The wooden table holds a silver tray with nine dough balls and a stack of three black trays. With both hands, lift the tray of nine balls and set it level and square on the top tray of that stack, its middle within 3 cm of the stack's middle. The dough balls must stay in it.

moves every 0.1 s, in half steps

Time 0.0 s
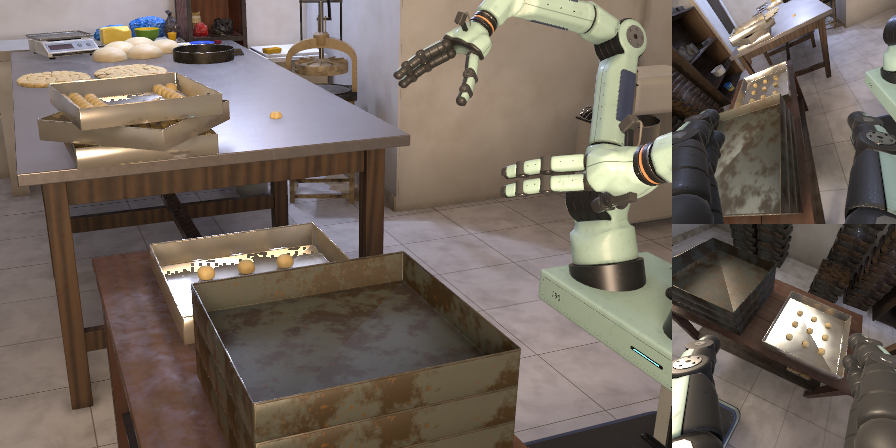C521 R553592707438565456434488574153t500408677i515590678m485590678e674576768 L587605559453547575588533534152t500592677i515409678m485409678e687568565

hold
R496504501t500504500i500497500m500497500 L494500506501500497500t500496500i500504500m500504500
R487510502501502497500t500507500i500493500m500493500 L485502517500498493500t500493500i500508500m500508500
R470524505503504493500t500510500i500490500m500490500 L466504536500494486500t500490500i500510500m500510500
R455536508502506489500t500510500i500490500m500490500 L450506554500492478500t500489500i500510500m500510500
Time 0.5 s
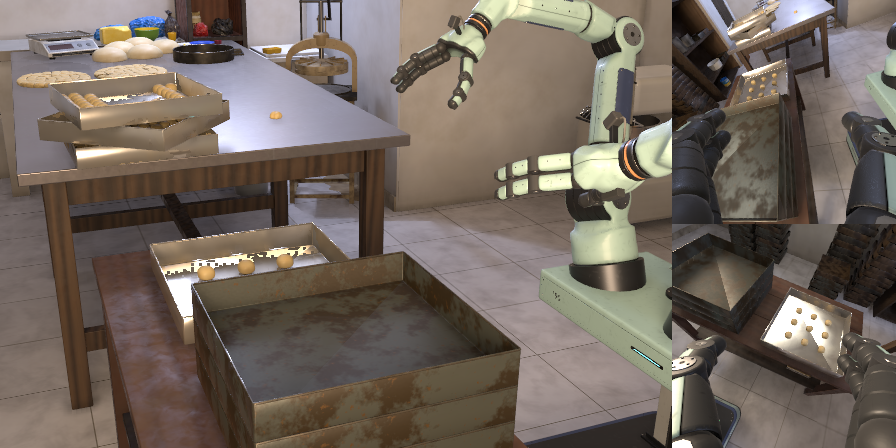C521 R550594708439566457435489575145t500415677i515583679m485583679e672575766 L584606563455549574589528536145t500585677i515417678m485417678e686568565

R441544512504508488500t500509500i500490500m500490500 L435508569498488475500t500491500i500510500m500510500
R432550513504508488500t500507500i500489500m500489500 L426510577497484473500t500493500i500511500m500511500
R429552515504510488500t500506499i500490499m500490499 L425512582497480473500t500494500i500511500m500511500
R427552517505510490500t500506499i500490499m500490499 L424514581498478475500t500494500i500511500m500511500
R427552519505510492500t500506500i500490500m500490500 L424516581495476477500t500493500i500511500m500511500
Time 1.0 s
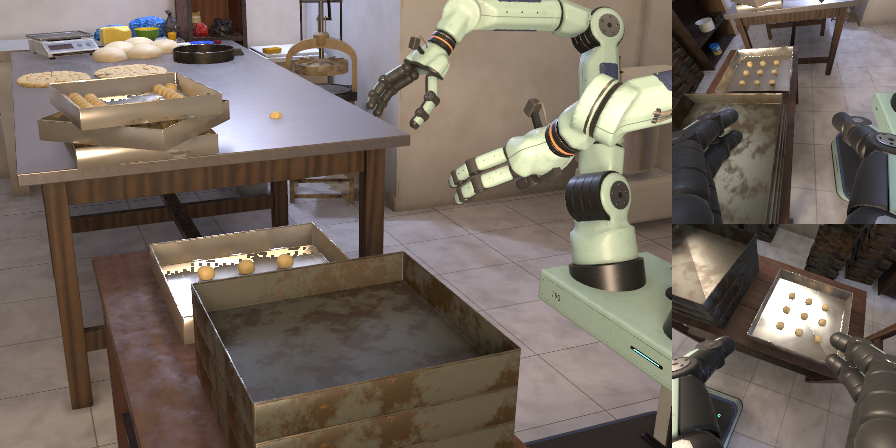C521 R531608712444575465440493580115t500428676i515566678m485566678e657569758 L564610584458562567587505550114t500572677i515435678m485435678e677567569

R427552519505510492500t500507500i500489500m500489500 L423518579493476478500t500493500i500511500m500511500
R426552522505510492500t500508500i500488500m500488500 L424520581492474481500t500492500i500511500m500511500
R423552521503510493500t500509500i500488500m500488500 L423522579494472483500t500492500i500511500m500511500
R424552523502508496500t500509500i500488500m500488500 L423524576493472486500t500491500i500512500m500512500
R424552526503508498500t500509500i500488500m500488500 L422526575491470487500t500491500i500512500m500512500
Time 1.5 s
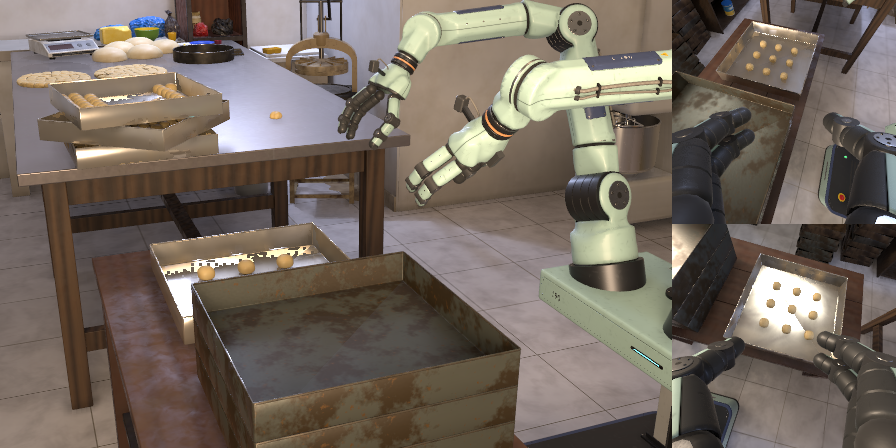C521 R511622718447580471446495584086t500440677i515548678m485548678e638565748 L543616604456573553573494568085t500560677i515452678m485452678e664568577

R422552527503510498500t500509500i500488500m500488500 L422530575491468489500t500491500i500512500m500512500
R422552527502510499500t500509500i500488500m500488500 L424532574490468492500t500491500i500512500m500512500
R423552529502508499500t500509500i500495500m500495500 L424538571491468494500t500491500i500505500m500505500
R422554530503508501500t500510500i500495500m500495500 L423542569491468494500t500490500i500505500m500505500
R422554530501508502500t500511500 L424544566491466497500t500489500
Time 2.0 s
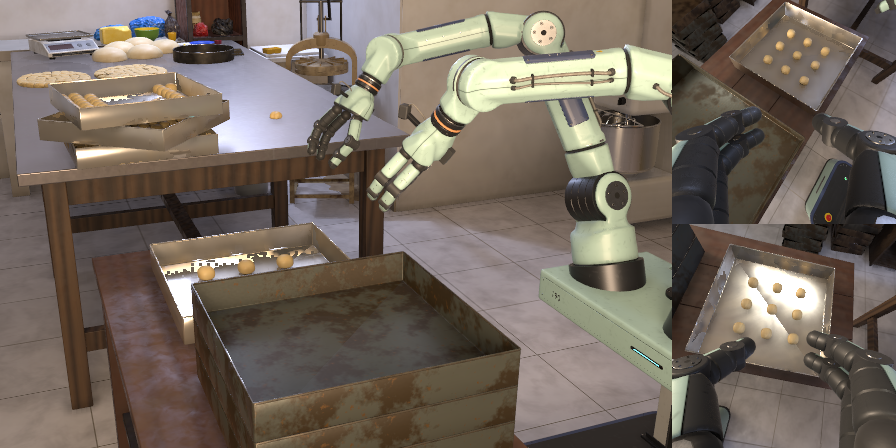C521 R490636725447582477453494588060t500454677i515537678m485537678e617568738 L523626623451580534550495586060t500546677i515464678m485464678e648570592

R422556530499508503500t500511500 L425548564489464498500t500489500
R422556530499508503500t500504499i500496499m500496499 L425552561490464499500t500496499i500505499m500505499
R423558529498506504500t500511498i500489498m500489498 L425558556491464501500t500488497i500510498m500510498
R425558528499506506500t500502500i500499500m500499500 L427564553491464504500t500498500i500500499m500500499
R426558529497506507500t500507499i500497500m500497500 L429568549492462505500i500497500m500497500
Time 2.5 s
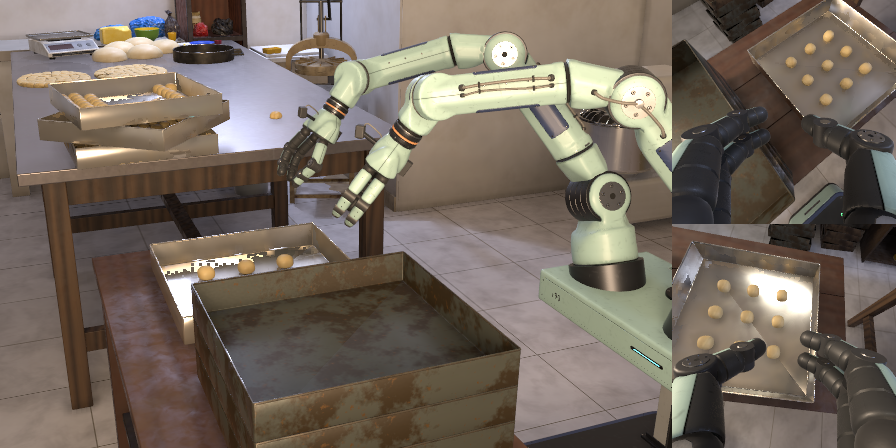C521 R470652733444580479458495590042t500466676i515530677m485530677e597578734 L504640638444582511521502598042t500534676i515470677m485470677e632579616

R425560528497506507500t500498501i500506501m500506501 L432572542494462509500t500503501
R428562528495506508500 L432580535495462510500i500497501m500497501
R431562526495506508500 L438584529495462510500
R434562527493504507500 L440588522498462511500
R438562522493504507500 L447590513499464513500
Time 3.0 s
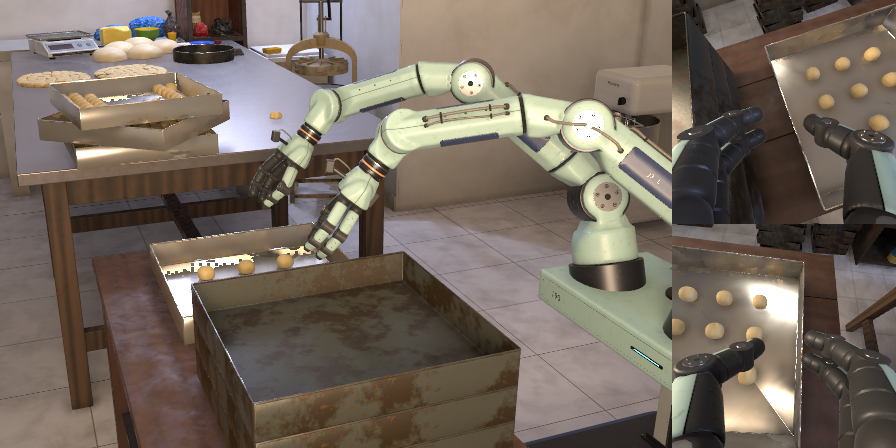C521 R451668740440577478462497592048t500465676i515534678m485534678e579594736 L487662646439578488487504599048t500536677i515465678m485465678e619598638

R445558519494504509500 L453588505500468514500
R455548515494502509500 L464578500502472513500
R463540512494502506500 L472566494502476511500
R472530509494502506500 L480550494501482509500
R483520504 L487534494502488506500
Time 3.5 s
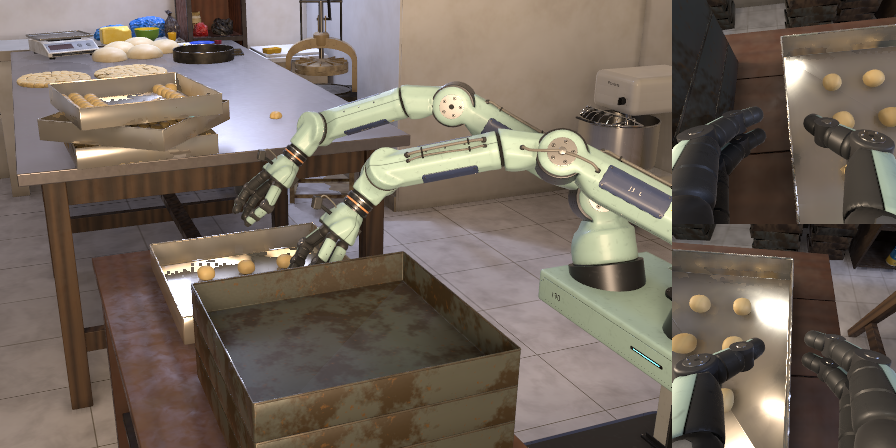C521 R441680744436573475464500593048t500464676i515535678m485535678e570608740 L479679645436573476466501594048t500536677i515465678m485465678e612616649

R492506503 L495516496501494504500
L499506498
R500500500
hold
hold
R495506503t500502500i500498500m500498500 L494506502t500498500i500502500m500502500
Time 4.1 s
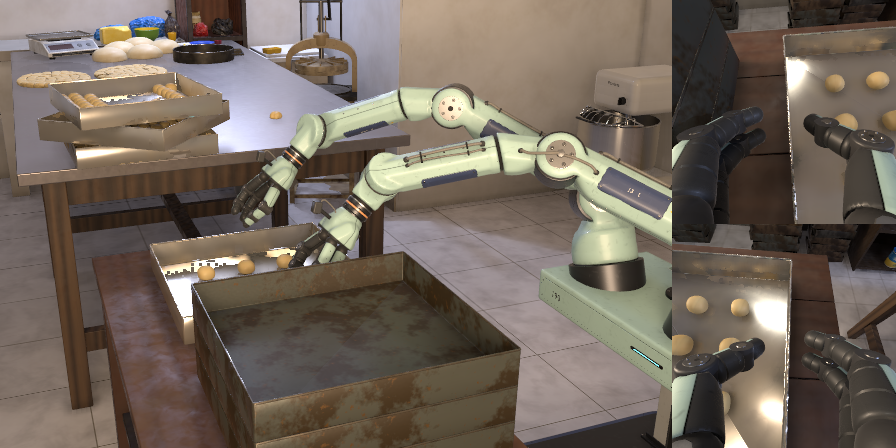C521 R440681744436572475464500593048t500464676i515535678m485535678e569610740 L479681645435572475464500593048t500536677i515465678m485465678e611618650

R492516505t500505500i500495500m500495500 L489514505t500495500i500505500m500505500
R486530504 L485530503i500505500m500505500
R484538498t500505500i500496500m500496500 L484540498t500495500i500505500m500505500
R484544494t500505500i500496500m500496500 L483544492t500495500i500505500m500505500
R484544494t500505500i500496500m500496500 L483544492t500495500i500505500m500505500
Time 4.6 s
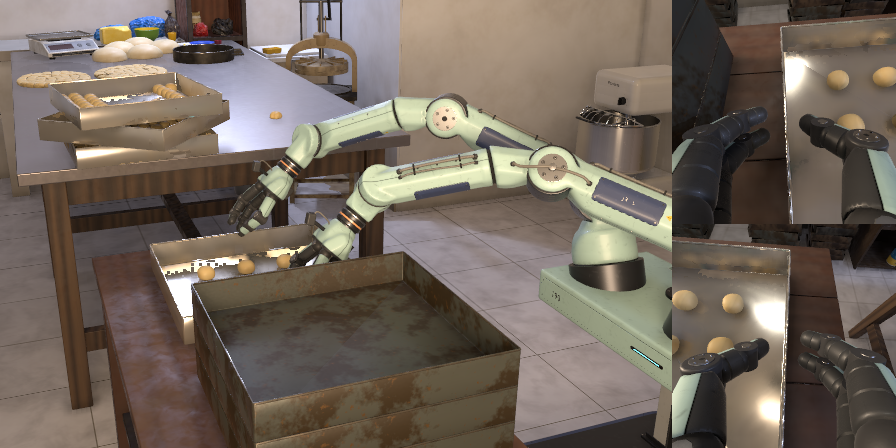C521 R438687745436572475464500593037t500470676i515530678m485530678e565617741 L476687645436572475464501593038t500531677i515471678m485471678e607626649

R484540494t500505500i500496500m500496500 L485540495t500495500i500505500m500505500
R487534494t500504500i500496500m500496500 L485536495t500495500i500505500m500505500
R490526495t500504500i500496500m500496500 L489528498t500495500i500505500m500505500
R493516497t500504500i500496500m500496500 L493518497t500495500i500505500m500505500
Ri500496500m500496500 Lt500497499i500503499m500503499
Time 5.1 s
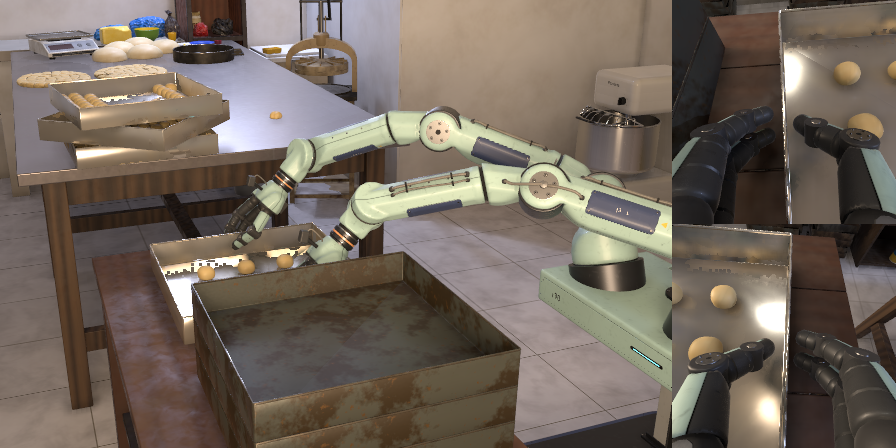C521 R434697743436572475464500593023t500478676i515523678m485523678e562624740 L472697644435572475464501593021t500522676i515479678m485479678e604634647

R500502500i500496500m500496500 Lt500489496i500509497m500509497
Rt500506498i500496499m500496499 Lt500499500i500501500m500501500
Rt500501500i500500501m500500501 Lt500494498i500505499m500505499
Rt500503500i500497500m500497500 Lt500504503i500497502m500497502
Rt500502501i500496500m500496500 Lt500499502i500502501m500502501
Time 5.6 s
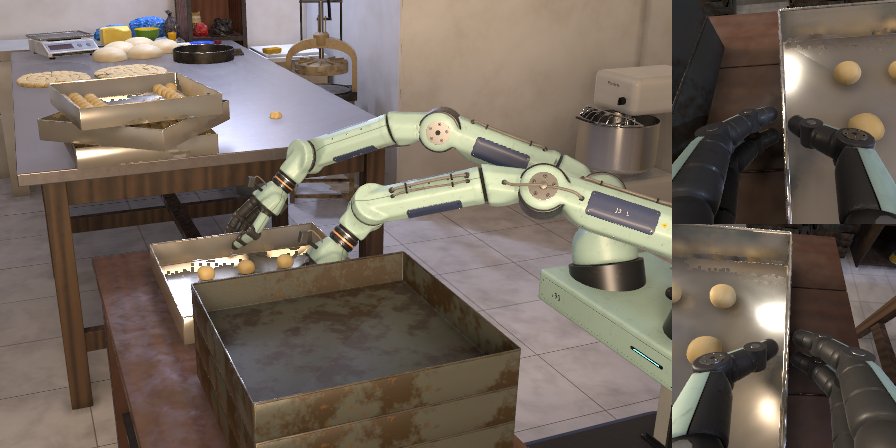C521 R434697743436572475464500593016t500481676i515520678m485520678e562624740 L472697644435572475464500593010t500516675i515484677m485484677e604634647

Rt500503501i500495500m500495500 Lt500499502i500503501m500503501
Rt500504500i500496500m500496500 Lt500495500
Rt500504500i500496500m500496500 Lt500494500i500505500m500505500
Rt500505500i500495500m500495500 Lt500495500i500505500m500505500
Rt500504500i500495500m500495500 L501500497t500500499i500505500m500505500
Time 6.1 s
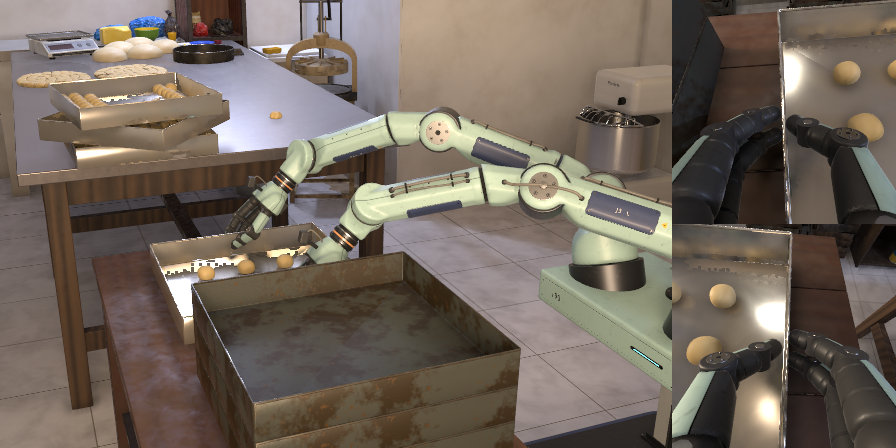C521 R434697743436572475464500593004t500487676i515513678m485513678e562624740 L472697644435572475464500593003t500513677i515488678m485488678e604634647

Rt500504500i500499500m500495500 Lt500501499i500505500m500505500
Rt500505497i500496498m500496498 Lt500490496i500505498m500505498
Rt500515492i500488494m500489494 L500500500t500478490i500511494m500511494
Rt500524486i500480490m500481490 Lt500469484i500518490m500517490
Rt500524486i500480490m500480490 Lm500518490
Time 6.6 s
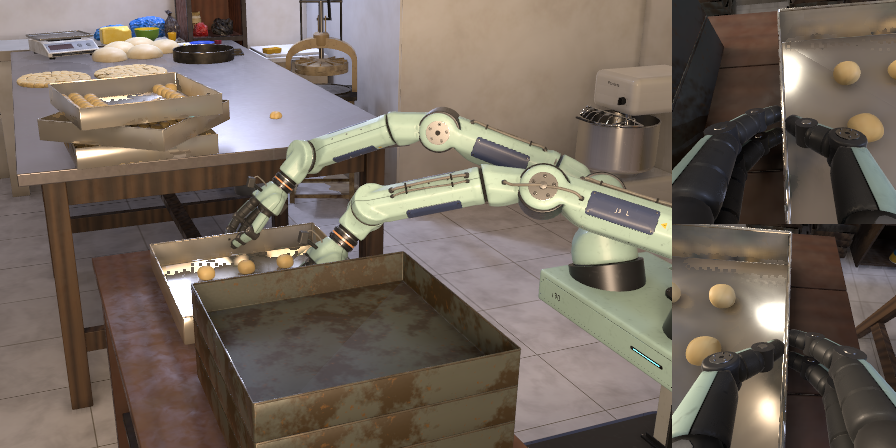C521 R434697743436572475464500593000t500490675i515511677m485511677e562624740 L472697644435572475464500593000t500511676i515491678m485491677e604634647

Lt500473486m500519491
Rt500523487i500481491
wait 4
R503494501
hold
L501498497
R500494500
hold
hold
R500484500 L501488497
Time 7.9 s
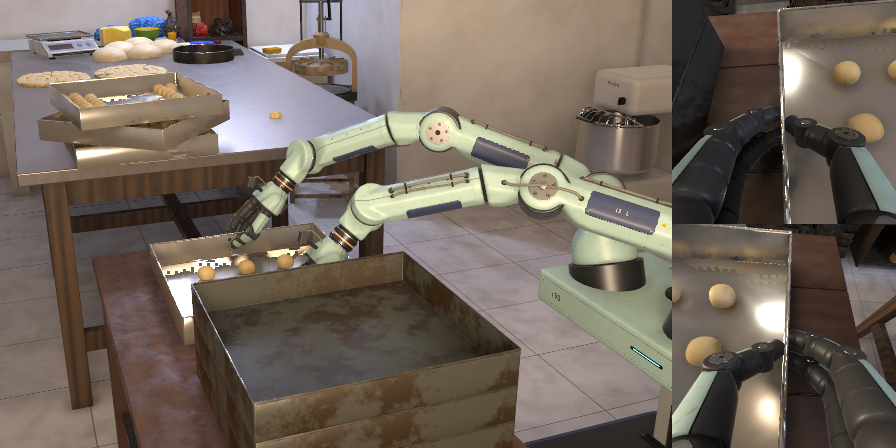C521 R434697743436572475464500593000t500491675i515511677m485511677e562624740 L472697644435572475464500593000t500511676i515491678m485491677e604634647

R500472500 L501476497
R503450501 L501450497
R503428501 L503428498
R503408498 L504406495
R504396495 L505392492
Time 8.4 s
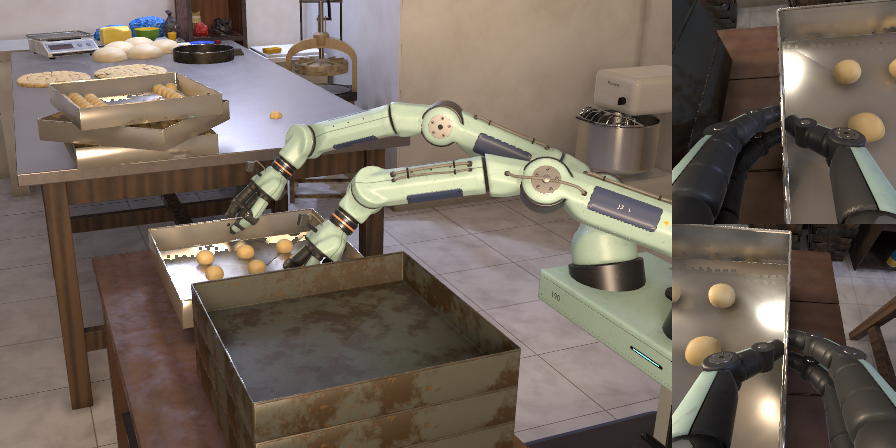C521 R434685742436572475464500593000t500490675i515511677m485511677e564619738 L472685643435572475464500593000t500511676i515491678m485491677e604629645

R508388490 L507386488
R510378486 L508384483t500474486i500520490m500520490
R512378478 L511384476
R515382471 L514388470
R517394460 L518394457
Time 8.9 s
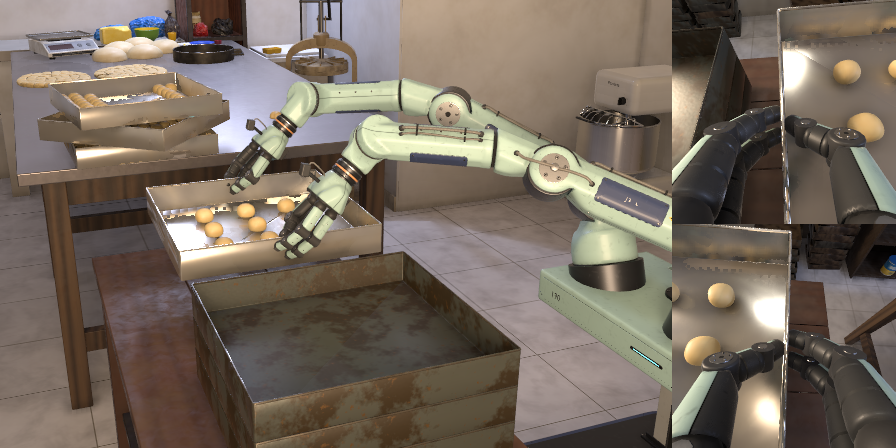C521 R436656738436572475464500593000t500490675i515511677m485511677e567610734 L474656638435572475464500593000t500511676i515491678m485491677e605621639

R519404456 L520406454
R519428459 L519430456
R515450471 L514456467
R509476485 L508478483
hold
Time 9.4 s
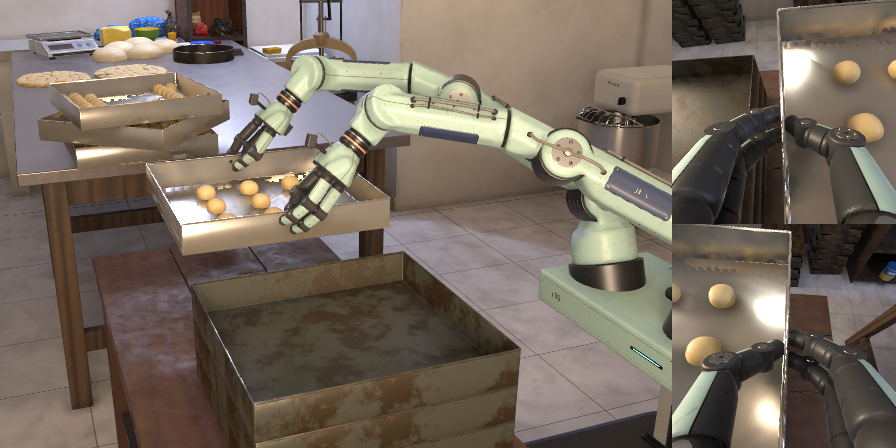C521 R439641729436572475464500593000t500490675i515511677m485511677e571603729 L477642630435572475464500593000t500511676i515491678m485491677e608612634

L503496498
R502496503498500501500
hold
L503494501
hold
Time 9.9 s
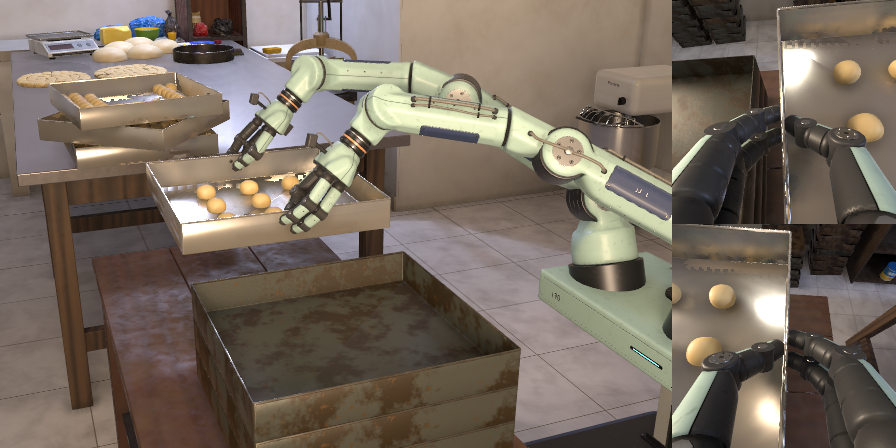C521 R439641728435572475464500593000t500490675i515511677m485511677e571602729 L477641629435572475464500593000t500511676i515491678m485491677e608611634

hold
R507490488 L507492486
R513486472 L514486470
R525480448 L523482444
R534478428 L532480424
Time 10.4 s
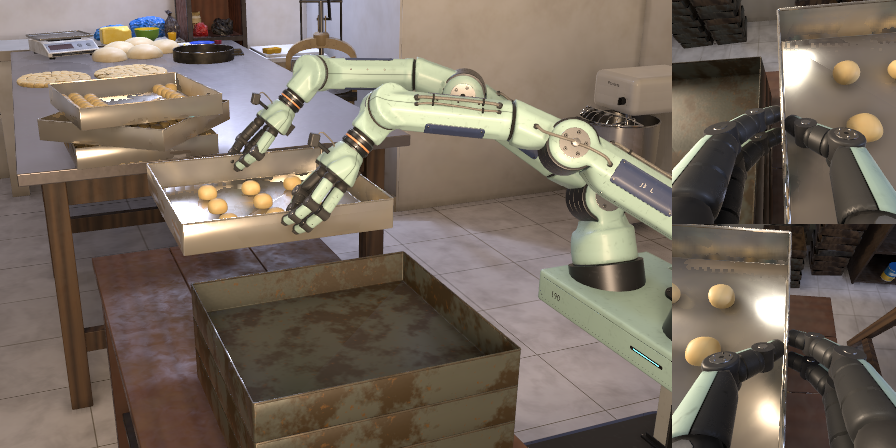C521 R441640723435572475464500593000t500490675i515511677m485511677e574597727 L479640624435572475464501593000t500511676i515491678m485491677e612605633

R540482407 L541484406
R541488399 L545488397
R544492395 L545492394
R544492395e540460448 L544494392
R544494395e537466447 L544494392
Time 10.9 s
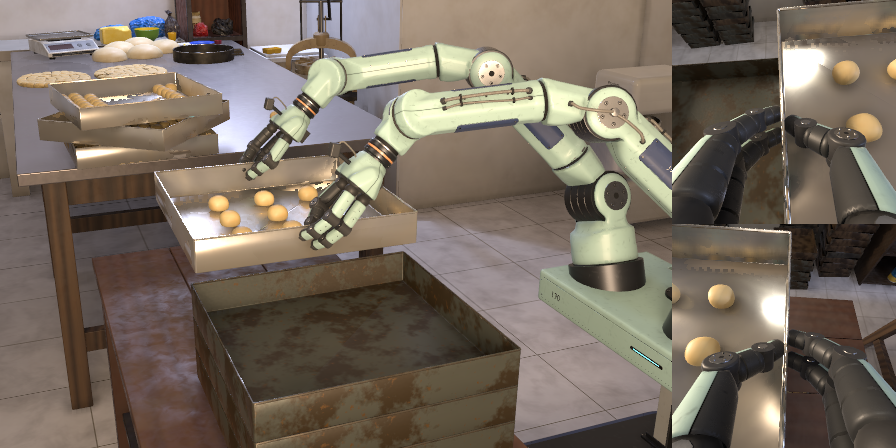C521 R451638700435572475464500593000t500490675i515511677m485511677e586584715 L488638600435572475464500593000t500511676i515491678m485491677e623588623

R544494395e535470451 L545494394
R542494396e532474453 L545494394
R542494396e530480451 L545496394
R544496395e529484450 L544496392
R544496395e528486448 L544496392
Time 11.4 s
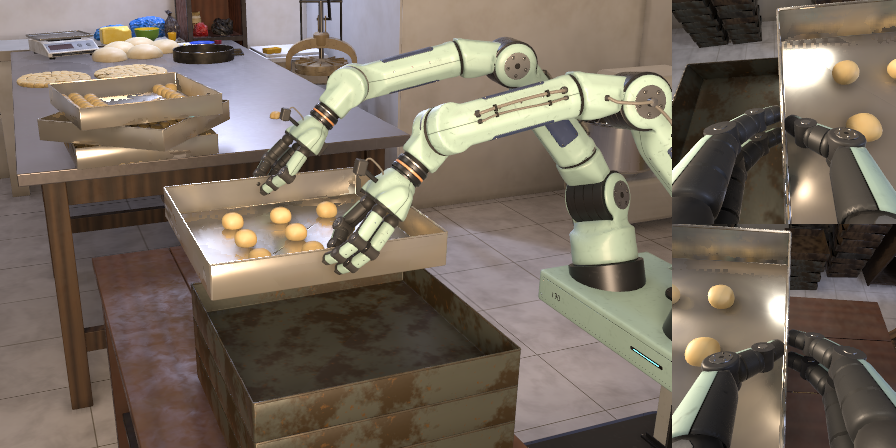C521 R463638669435572475464500593000t500490675i515511677m485511677e595577702 L500638570435572475464500593000t500511676i515491678m485491677e632579608

R542496396 L545494394
R542496396 L545494394
R541496399 L544496395
R541496399 L542496396
R539496403 L540496400
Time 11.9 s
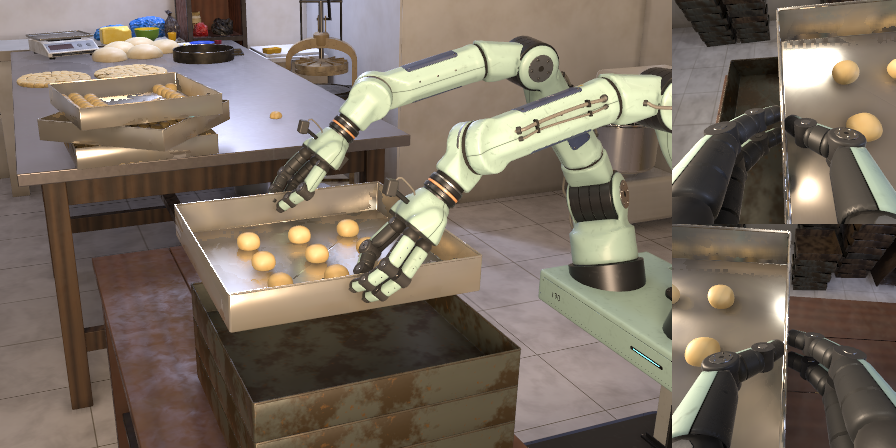C521 R473638642435572475464500593000t500490675i515511677m485511677e602576687 L511638543435572475464500593000t500511676i515491678m485491677e639576591

R537498407 L538496404
R535500415 L536500412
R533504423 L533502419
R528508434 L529508431
R522516445 L524512441
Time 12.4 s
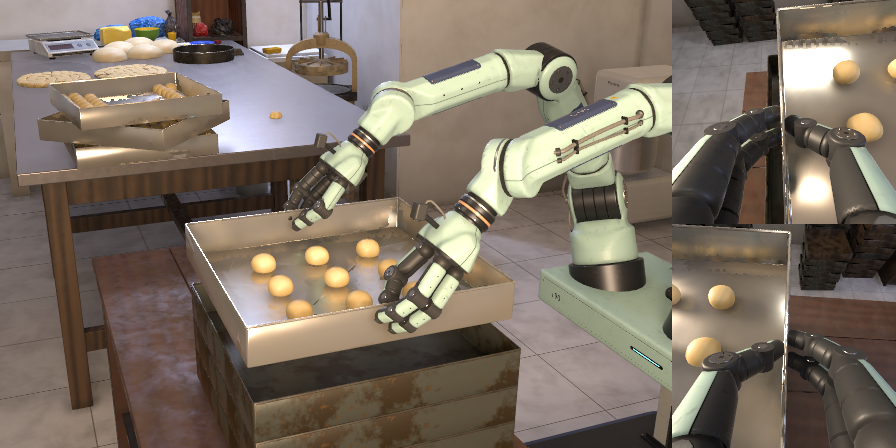C521 R482639619435572475464500593000t500490675i515511677m485511677e607578674 L520640520435572475464500593000t500511676i515491678m485491677e643576578

R515524464 L515522461
R510530482 L510530479
R504528495 L505528492
R503522501500498500500 L503520498
R501512504 L503510501
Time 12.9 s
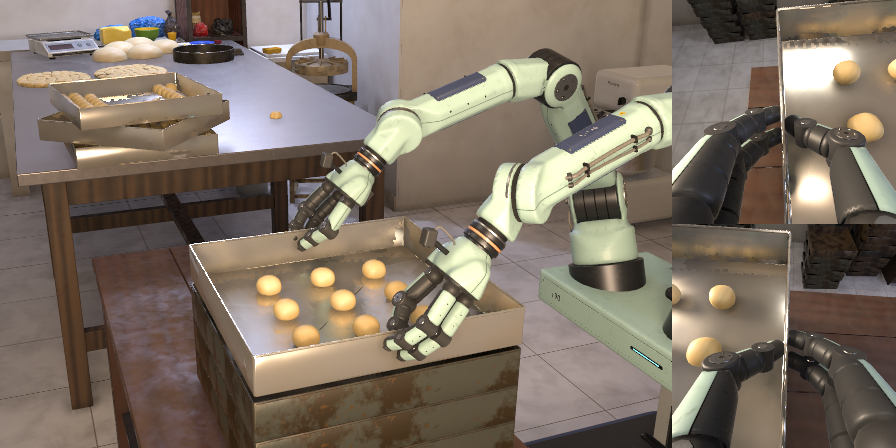C521 R484647613435572475464500593000t500490675i515511677m485511677e608580669 L522647514435572475464500593000t500511676i515491678m485491677e644578574

R501504504 L501502502
L501498502
hold
L503496501
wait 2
R499500503t500512494i500490496m500490495 L503500501t500487494i500511495m500510495
Rt500501500i500499500m500499500 Lt500499500i500501500m500501500
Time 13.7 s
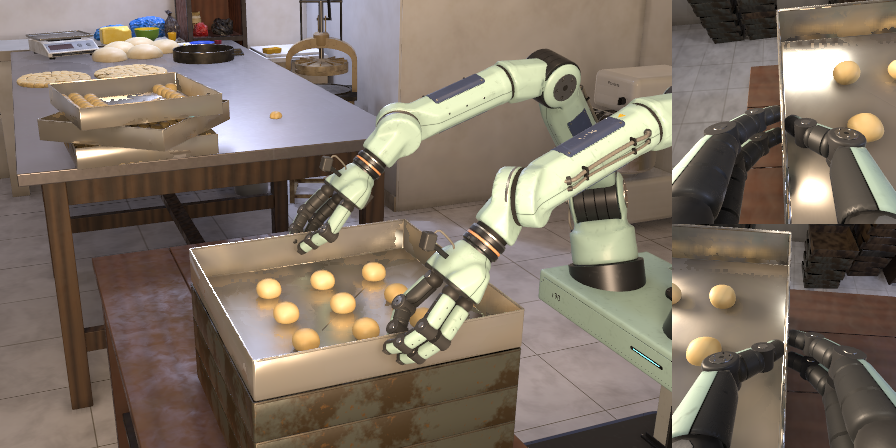C521 R484648614436572475463500593000t500490675i515511677m485511677e607580669 L522648515435572475464500593000t500511676i515490678m485491677e643578574

R501500502t500499500i500501500m500501500 L502502499t500501500i500499500m500499500
hold
R503498501t500500499i500501500m500501500 L500502500t500500499i500499499m500499499
R501498502t500500499i500501500m500501500 L501498502t500500499i500499500m500499500
R504490502t500496499i500505500m500505500 L504490502t500504499i500495500m500495500
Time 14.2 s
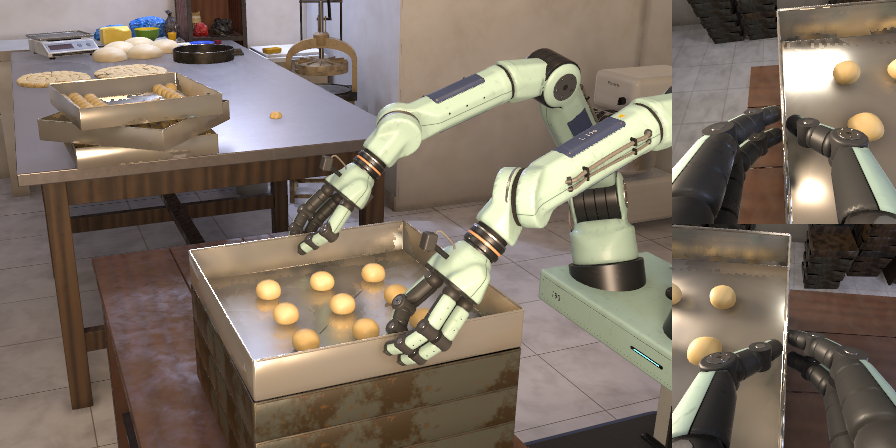C521 R484648614435572474463500593003t500487676i515512677m485513678e608580669 L522648515435572475464500593003t500514677i515489678m485489677e643578574

R509482503t500490500i500509500m500509500 L509480503t500508499i500492500m500491500
R520468509t500484500i500512500m500512500 L519466507t500513499i500489500m500489500
R529454512t500485501i500513501m500513501 L528454513t500512500i500488500m500488500
R539440515t500488501i500513501m500513501 L540442517t500511501i500487501m500488501
R547438517t500490501i500513501m500513501 L546438520t500510501i500487501m500487501
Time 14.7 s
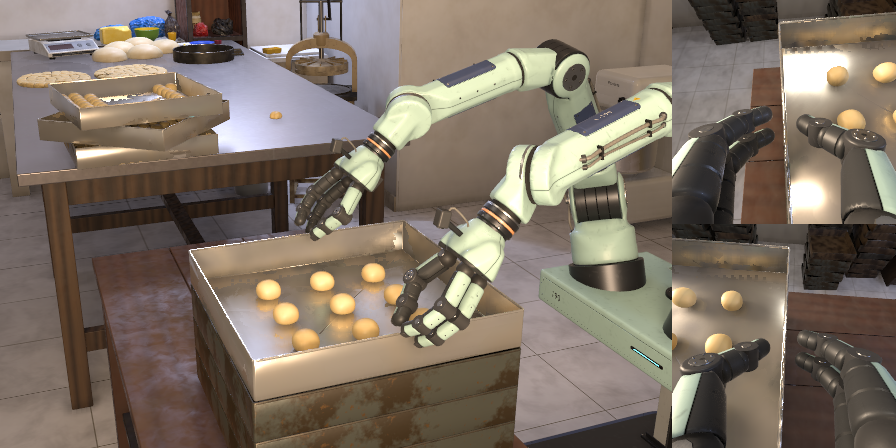C521 R490638616435572474463500593035t500470676i515527678m485527678e614575673 L528639517435572475464500593031t500528676i515475678m485475678e650573576

R554438520t500491500i500511500m500511500 L554438520t500511500i500488500m500487500
R557440522i500507500 L556438523t500508500i500491500
R561442524 L560442523
R561446524m500501500 L560446523m500498500
R551458519 L551458519
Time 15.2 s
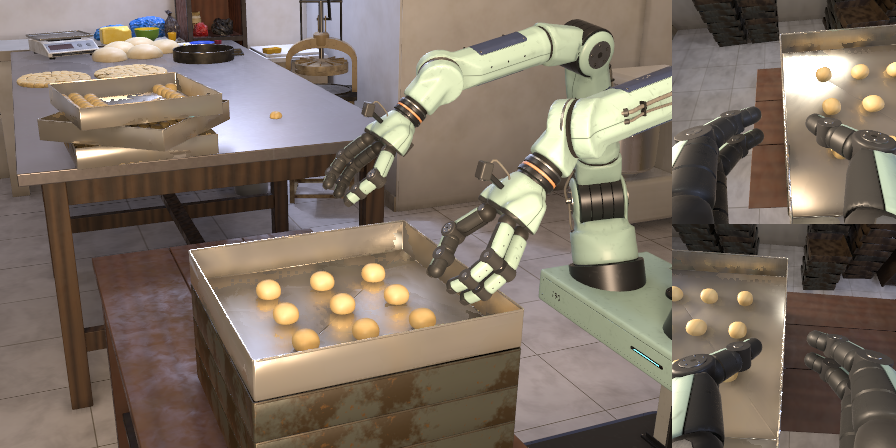C521 R503624622435572474463500593055t500461676i515538678m485538678e628566682 L542625522435572475464500593054t500539676i515463678m485462678e668566579

R538472514 L539470515
R519486507 L519486507
hold
L498500501
hold
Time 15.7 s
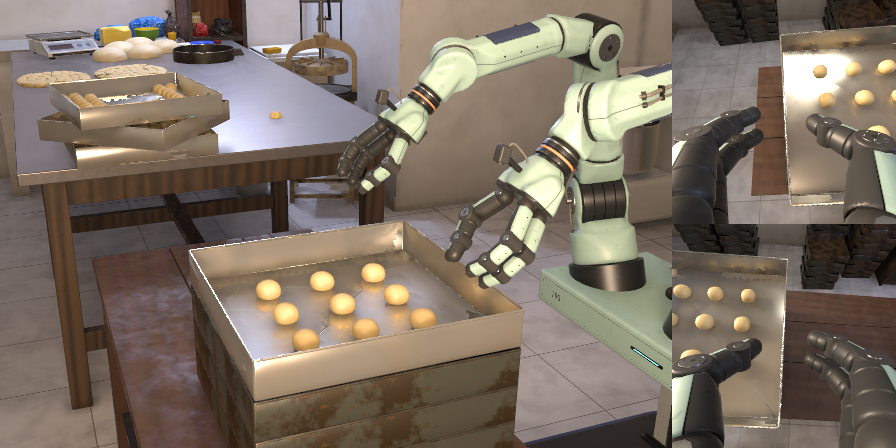C521 R510619624435572474463500593055t500461676i515538678m485538678e632564685 L548619525435572475464500593054t500539676i515462678m485462678e674564579

hold
hold
hold
R500502500
hold
hold
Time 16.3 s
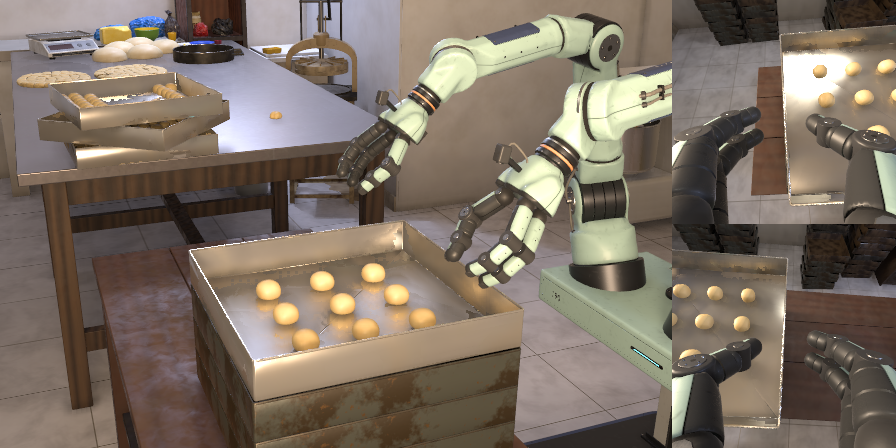C521 R510619624435572475463500593055t500461676i515538678m485538678e632564685 L548619525435572475464500593054t500539676i515462678m485462678e674564580

hold
hold
hold
hold
hold
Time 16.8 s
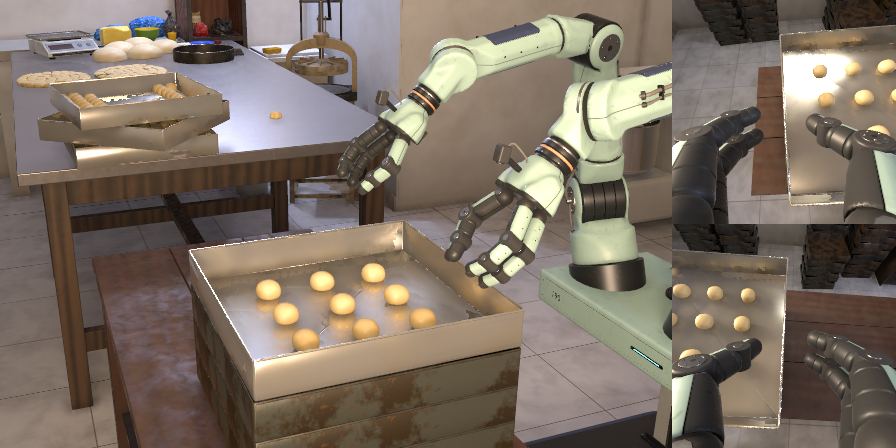C521 R510619624435572475463500593055t500461676i515538678m485538678e632564685 L548619525435572475464500593054t500539676i515462678m485462678e674564580

hold
hold
hold
hold
hold
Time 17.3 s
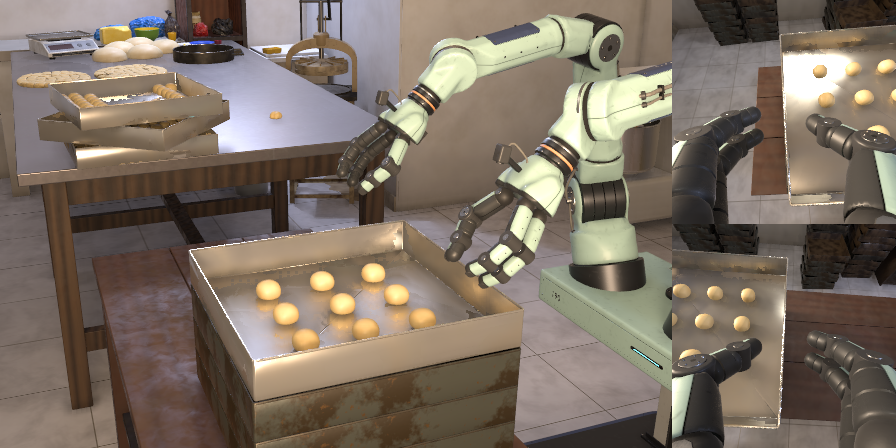C521 R510619624435572475463500593055t500461676i515538678m485538678e632564685 L548619525435572475464500593054t500539676i515462678m485462678e674564580

done
